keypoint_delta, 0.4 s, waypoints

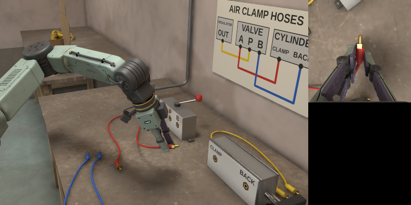R 31 474 772, 36 92 14, -13 19 -97, 14. Base. Camera 579, 0 40 92, 100 0 0

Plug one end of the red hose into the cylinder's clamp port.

R556509471464517473483504499
